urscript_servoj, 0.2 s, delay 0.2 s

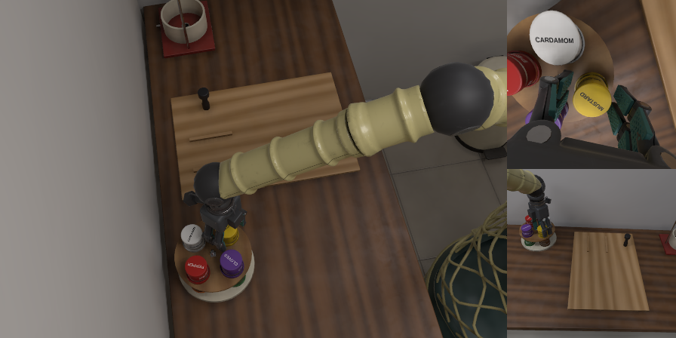R joints 130 -7 -22 81 26 -55 34, 866 -333 109, 0 -1 -100, -86 -51 1, 66. Torso joints 598. Base. Camera 974 215 1341, -16 -47 -87, -91 41 -5
servoj([2.2664, -0.1280, -0.3875, 1.4219, 0.4553, -0.9544, 0.5995])
rq_move(104)
set_torso([0.598])
set_base([0.000, 0.000, 0.0000])

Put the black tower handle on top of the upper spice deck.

servoj([2.3358, -0.0780, -0.3961, 1.4044, 0.3843, -1.0276, 0.4929])
set_base([0.000, 0.000, 0.0002])
